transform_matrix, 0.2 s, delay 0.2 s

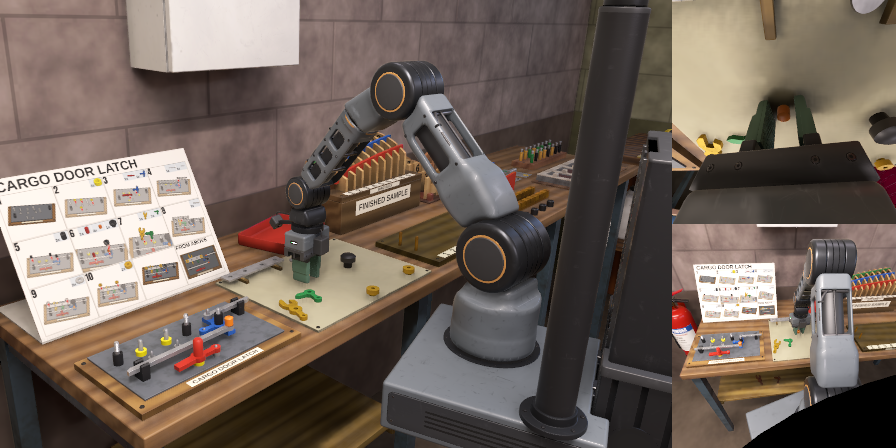R 495 -156 14, 0 0 -100, -13 -99 0, 27. Base. Camera -83 941 562, 40 -86 -33, -90 -43 3
matrix: 0.992 -0.126 0.004 0.495 -0.126 -0.992 -0.001 -0.156 0.004 0.001 -1.000 0.014; gripper: 0.027
base: 0.000 0.000 0.000

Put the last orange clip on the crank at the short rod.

matrix: 0.992 -0.127 0.004 0.495 -0.127 -0.992 -0.001 -0.156 0.004 0.001 -1.000 0.013; gripper: 0.000
